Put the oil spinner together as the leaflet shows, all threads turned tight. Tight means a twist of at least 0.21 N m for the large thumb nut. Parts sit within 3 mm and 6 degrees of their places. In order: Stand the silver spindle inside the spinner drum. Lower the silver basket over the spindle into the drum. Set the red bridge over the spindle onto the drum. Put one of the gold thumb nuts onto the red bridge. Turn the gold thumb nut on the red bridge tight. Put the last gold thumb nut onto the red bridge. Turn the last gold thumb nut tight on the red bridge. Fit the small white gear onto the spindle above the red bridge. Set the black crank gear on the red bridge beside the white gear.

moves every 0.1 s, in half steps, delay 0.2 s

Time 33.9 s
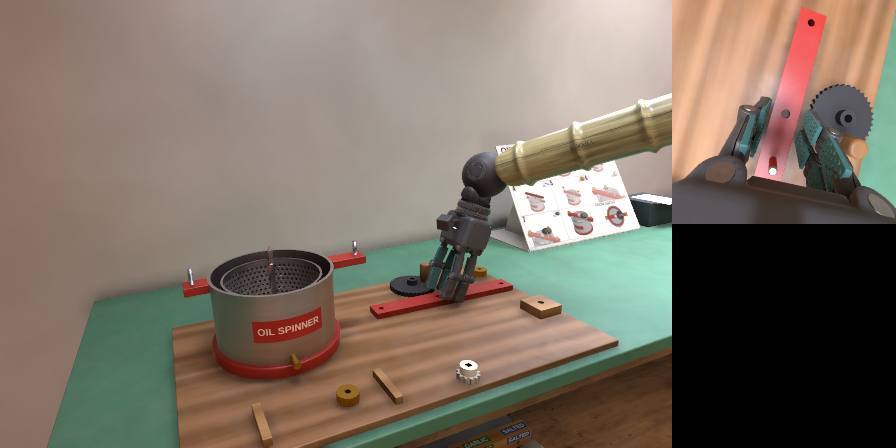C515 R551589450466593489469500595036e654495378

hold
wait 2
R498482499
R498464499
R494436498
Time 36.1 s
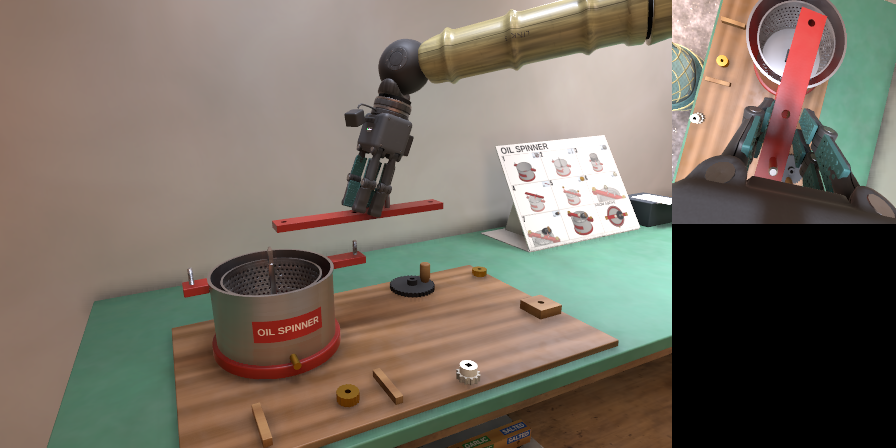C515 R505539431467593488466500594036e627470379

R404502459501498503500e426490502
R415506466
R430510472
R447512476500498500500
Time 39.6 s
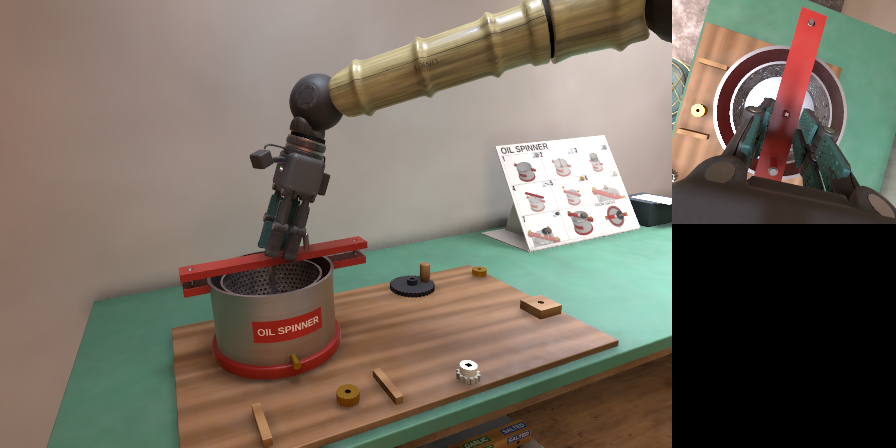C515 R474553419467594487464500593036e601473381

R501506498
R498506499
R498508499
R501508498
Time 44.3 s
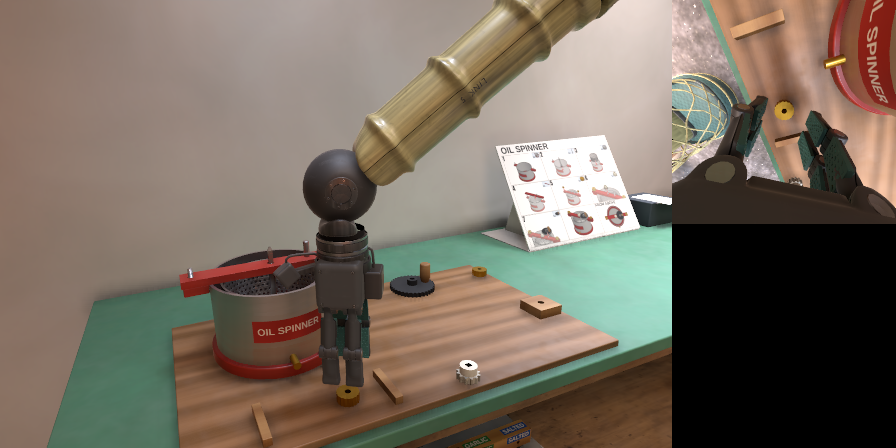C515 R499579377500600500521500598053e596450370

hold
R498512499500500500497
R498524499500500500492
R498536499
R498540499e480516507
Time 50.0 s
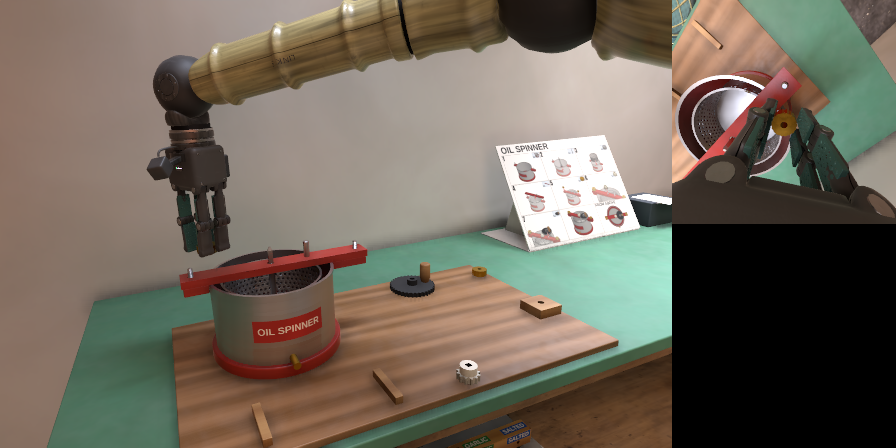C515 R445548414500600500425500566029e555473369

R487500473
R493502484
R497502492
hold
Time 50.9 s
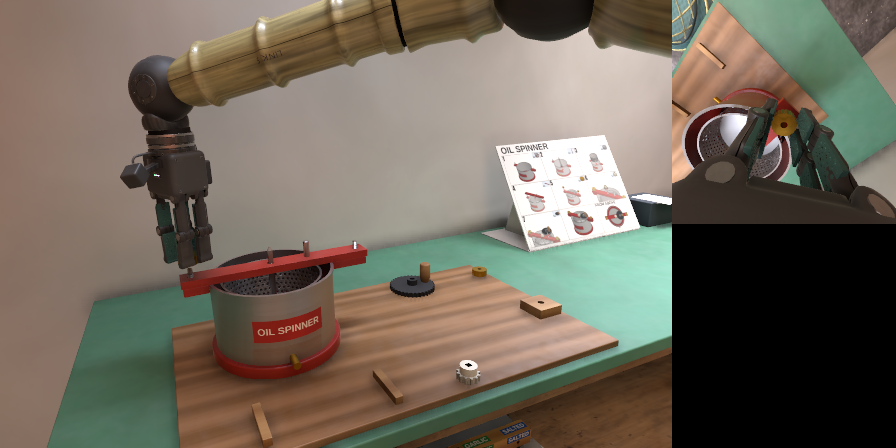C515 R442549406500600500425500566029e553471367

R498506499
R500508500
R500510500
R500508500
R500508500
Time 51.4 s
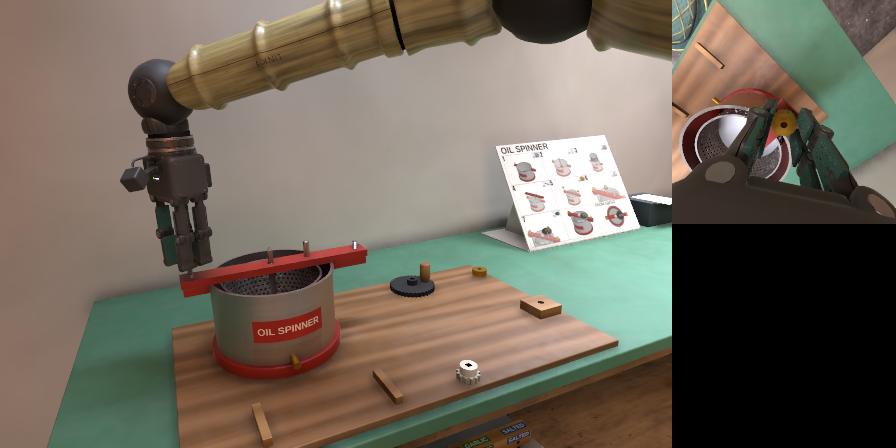C515 R441550406500600500425500566029e553472367

R500508500
R501508498
R500506500
R500500500
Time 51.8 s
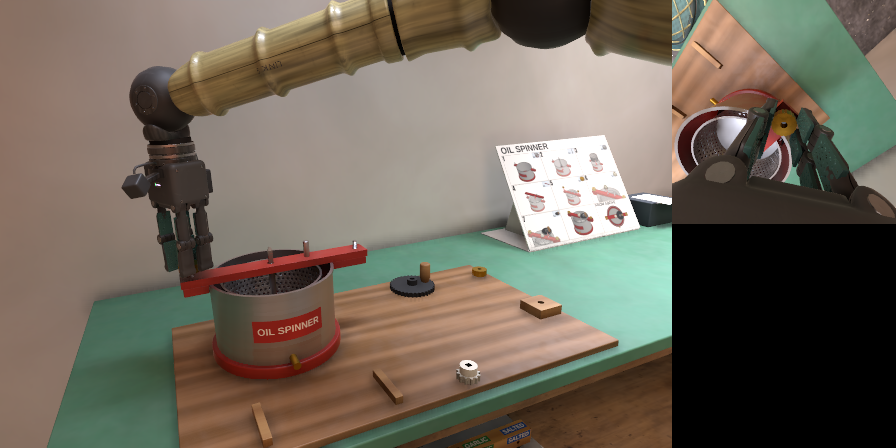C515 R441552406500600500425500566029e553473368

hold
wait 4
R500500500500544500500
R500500500500586500500
R500500500501600498500
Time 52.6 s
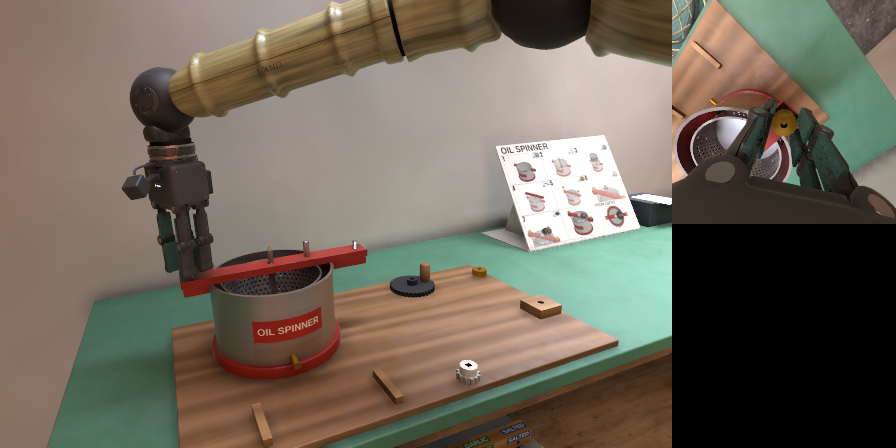C515 R441552406500600500435500576029e553472367

R500500500501602498500
R500500500502602501500e488472482
R500500500502602501500
R500498500501602498500
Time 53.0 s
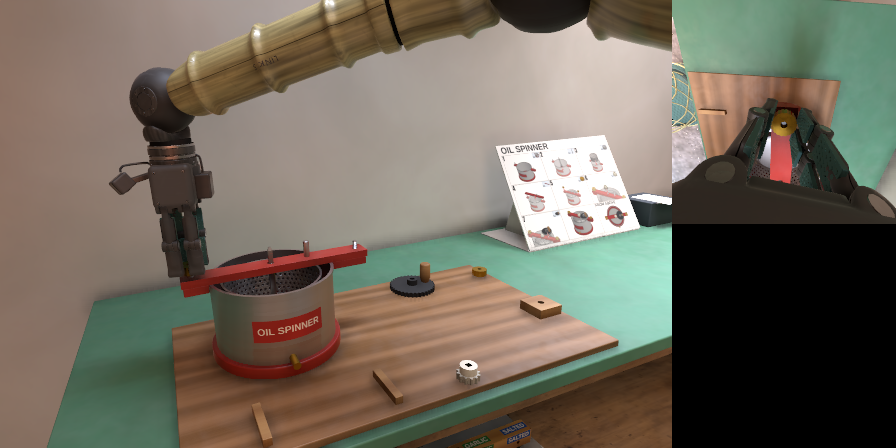C515 R441553406500600500506500600029e551468364

R500498500501602498500
R500498500503600499500e483474478
R500498500503602499500
R500498500501602498500
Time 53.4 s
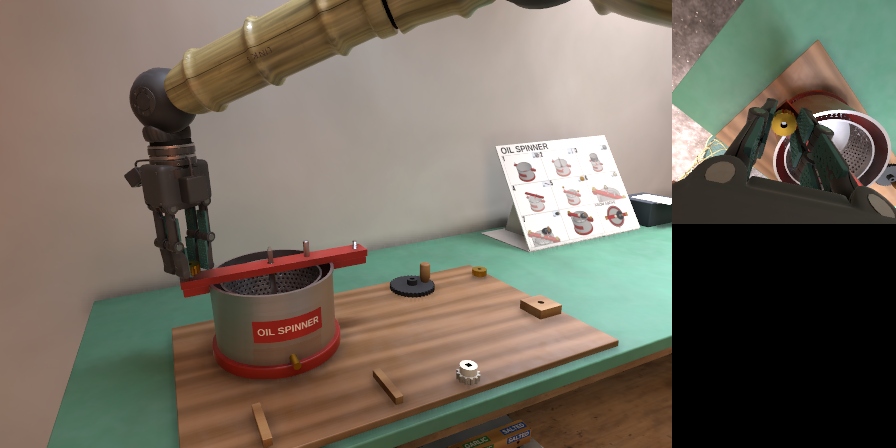C515 R441553406500600500581500559029e548463360

R500498500501600498500e479476472
R500498500503602499500
R500498500503602499500
R500498500501602498500
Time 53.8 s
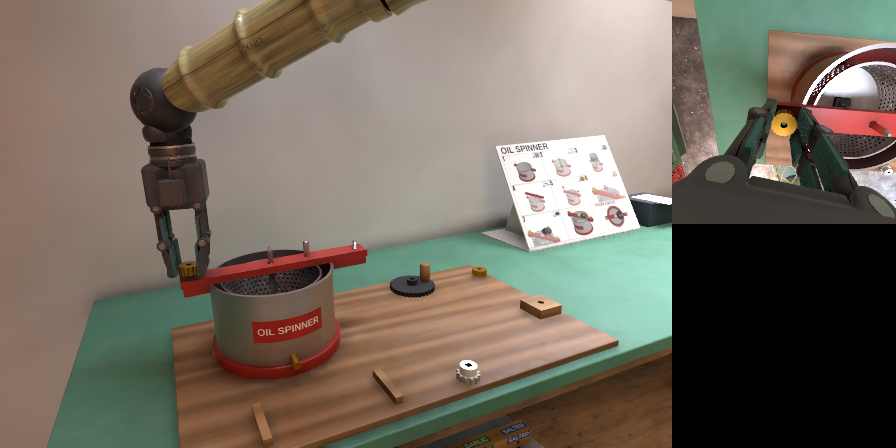C515 R441553406500600500600500495029e544458355

R500498500500602500500e475480471
R500498500501600498500
R500498500501602498500
R500498500503602499500
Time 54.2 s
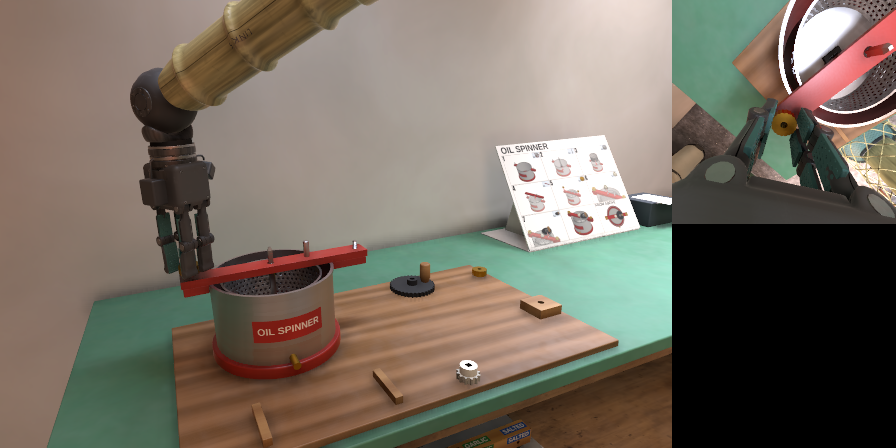C515 R441553406500600500568500427029e539454349

R500498500503598499500
R500498500500580500500e488494487
R500498500500558500510e503502503
Re512506513
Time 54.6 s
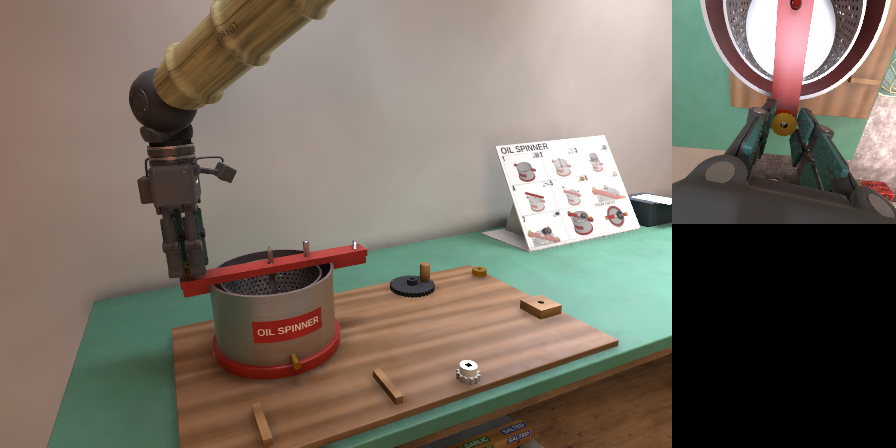C515 R441553406500600500498500400029e535452345

R502500501500494500500e519510523
R501502498500450500500e542528551
R498502499500416500500e555546567
R501500503500402500500
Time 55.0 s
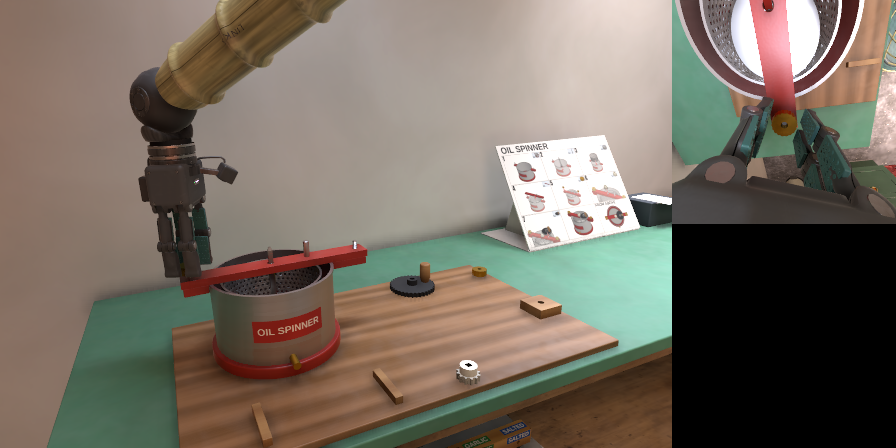C515 R441553406500600500508500400039e540455351

R500498500500398500500
R498498495500398500500
R501500498498400499500
R502502501498398499500
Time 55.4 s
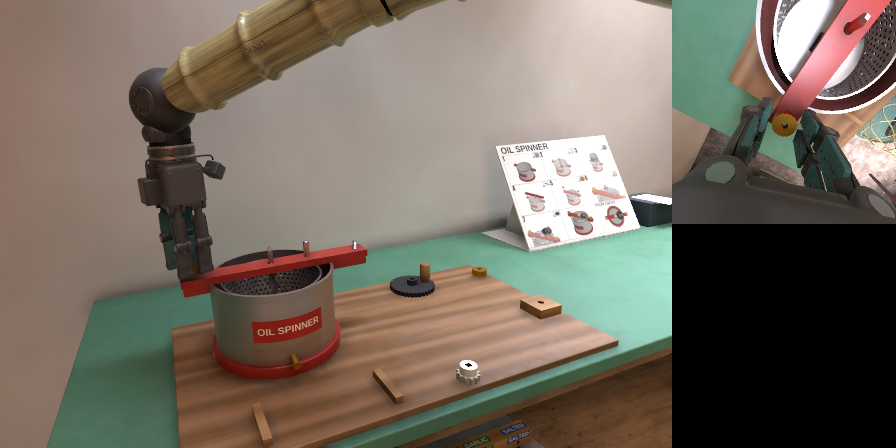C515 R441552406500600501575500434039e547462360

R499502502500398500500
R499500497500398500500
R499498497500398500500
R500500500498400499500
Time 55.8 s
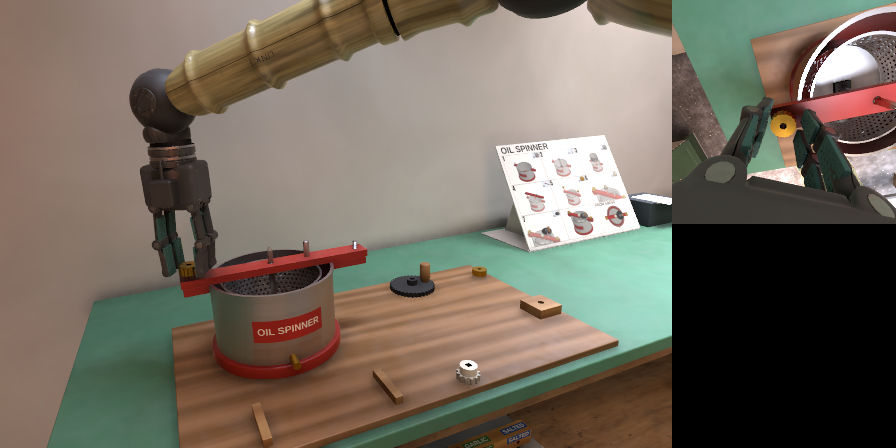C515 R441553406500600500600500506039e550468364

R500502500498398499500
R499500497499398502500e510516513
R499500497499398502500
R500498500500400500500
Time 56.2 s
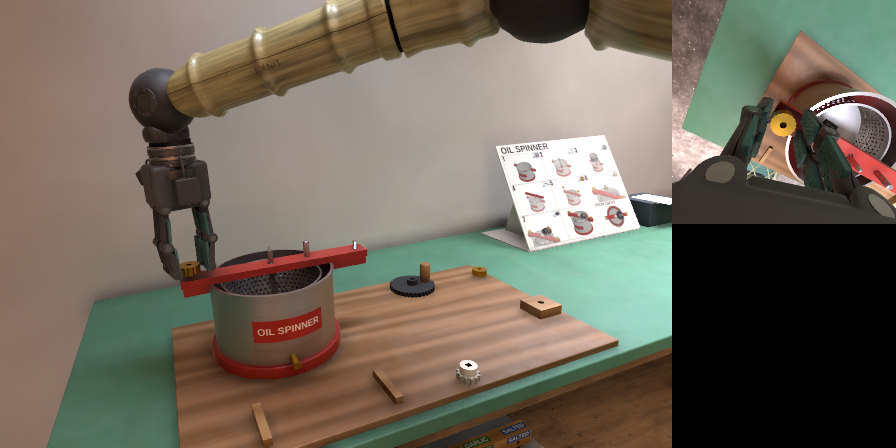C515 R441553406500600500567500574039e553472367

R500500500500400500500
R500500500500398500500
R501500498500398500500
R501500498500398500500
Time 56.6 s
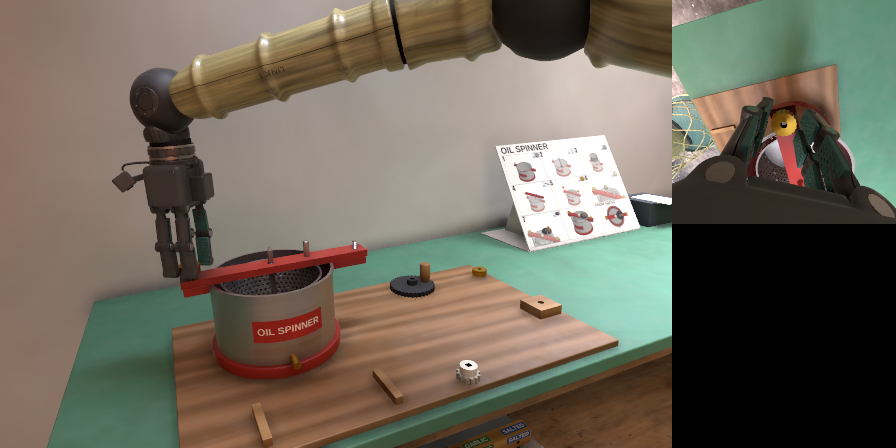C515 R441553407500600500496500600039e554477370

R500500500500398500500
R498500499500398500500
R499500497500398500500
R501500498501398498500e499512504
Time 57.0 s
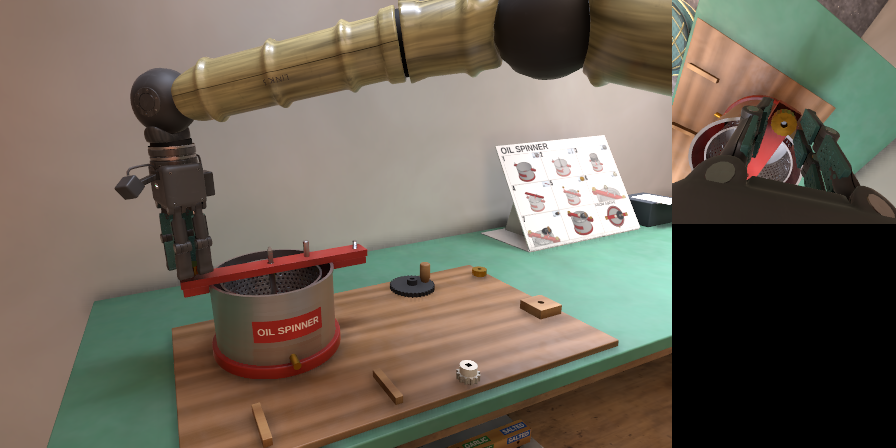C515 R441553407500600500426500568039e556481372

R500500500501400498500
R500500500500400500500
R500500500498398499500
R500500500500398500500
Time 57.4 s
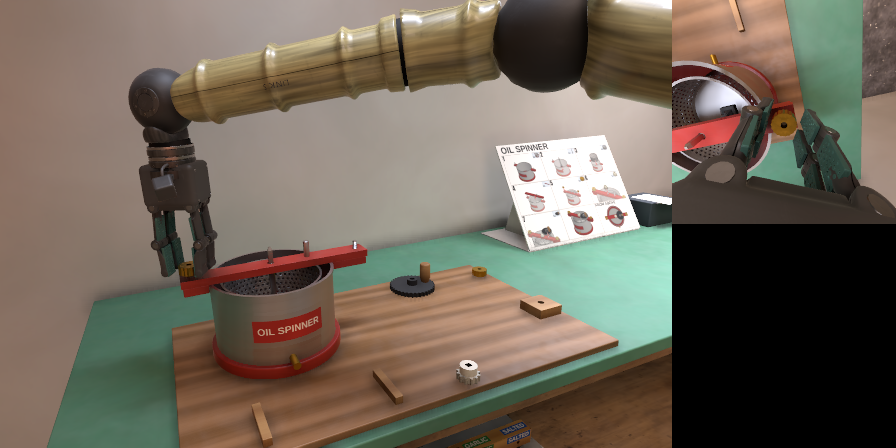C515 R442553406500600500401500487039e556484373

R498500499500406500500
R500498500500442500500
R501498498500480500500
hold
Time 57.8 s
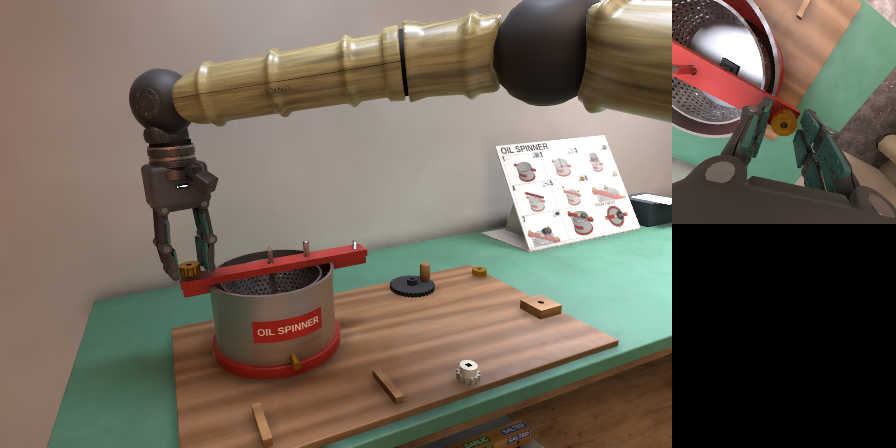C515 R441553407500600500422500438039e557487374

R498500499500500500482
hold
hold
hold
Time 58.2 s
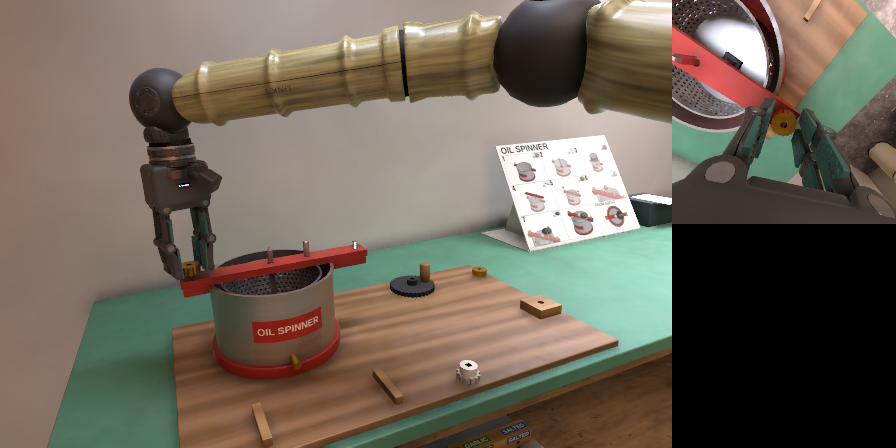C515 R441553407500600500423500437029e557487374

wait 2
R501500498500544500490
R501500498500586500500
R500500500500598500500
R500500500500600500500
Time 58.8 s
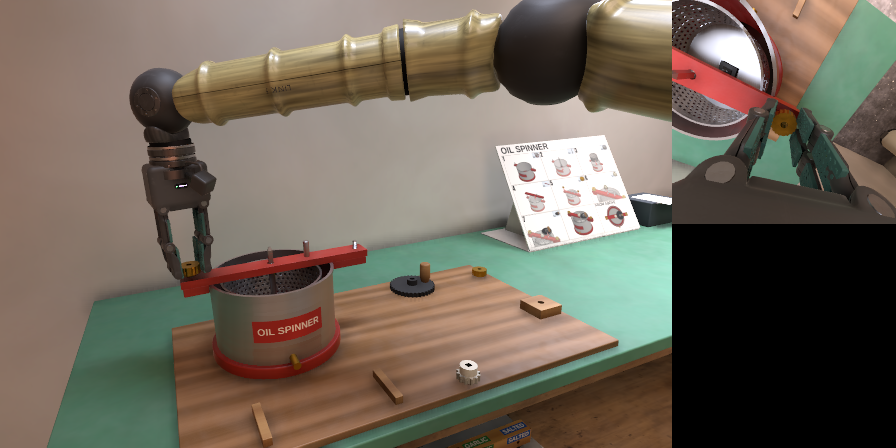C515 R441553407500600500407500464029e557486373

R500500500500602500500e497478492
R501500498500602500500
R501500498500600500500
R500500500500600500500
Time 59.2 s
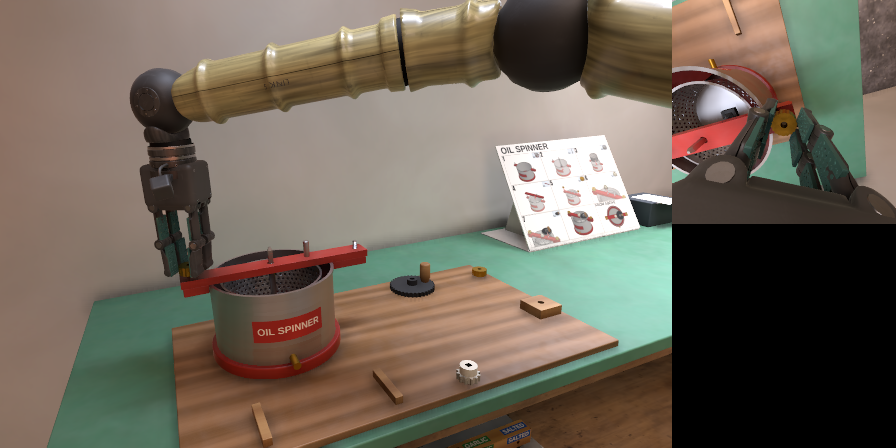C515 R442553407500600500408500540029e556482372

R498500499500602500500
R498500499500602500500
R500500500501600498500
R500500500500600500500
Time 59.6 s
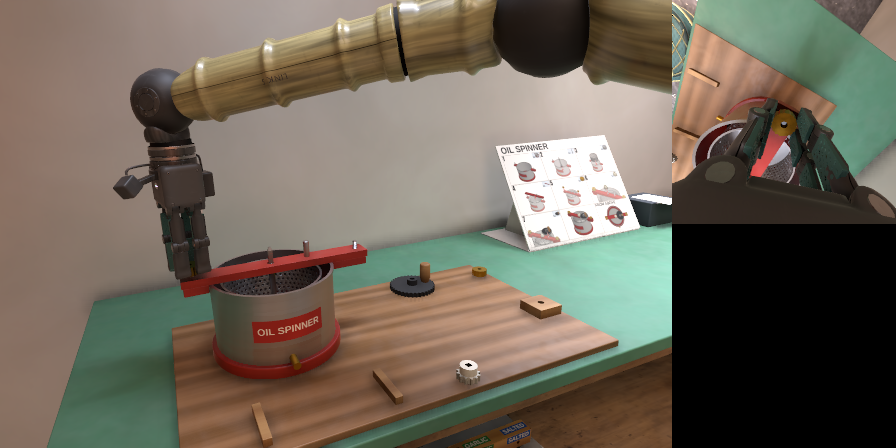C515 R442553406500600500462500593029e555479371

R500500500500602500500
R500500500501604498500
R500500500501606498500e491476485
R500500500500606500500
